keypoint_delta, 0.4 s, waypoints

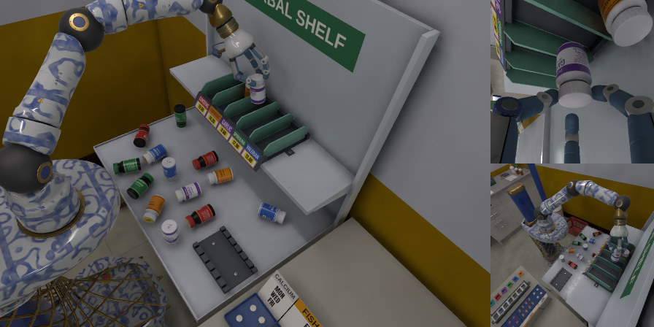R 72 601 859, 58 78 -23, 72 -37 58, 37, tips 0 -25 147, 29 17 148, -19 10 146. Base. Camera 1728, 4 76 65, 100 -5 0

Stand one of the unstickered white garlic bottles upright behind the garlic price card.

R504501505507495508487506489t500503499i497497499m500500500 B500500500
